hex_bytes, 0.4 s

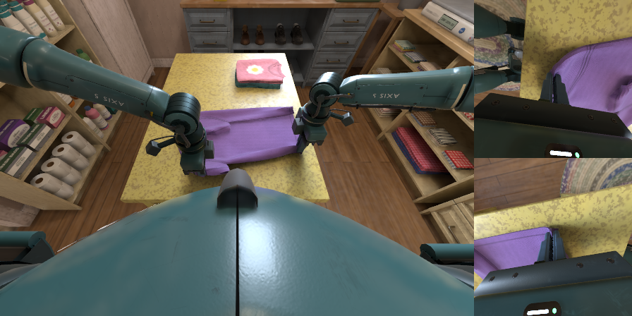R 205 457 349, 0 100 -3, 5 -3 -100, 4. L -101 436 252, 0 100 0, -4 0 100, 4. Base. Head 0 56. Camera 1282, 0 83 56, 100 0 0

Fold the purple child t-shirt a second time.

8087BD7917297F3800FEF8028ED6AC81F809801F1D800800800800800
